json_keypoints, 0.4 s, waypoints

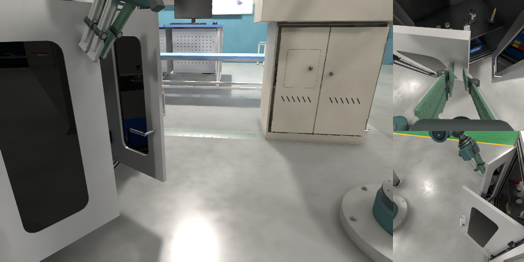R 567 918 673, 49 34 -80, 40 -91 -14, 25. Camera -97 1132 713, 74 -57 -36, -61 -79 0
{"arm": {"points": [507.7, 876.5, 769.0, 557.9, 938.4, 676.5, 576.1, 897.3, 670.0]}}

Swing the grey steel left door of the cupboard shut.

{"arm": {"points": [595.6, 887.1, 764.8, 641.4, 954.9, 674.2, 667.1, 917.7, 670.7]}}
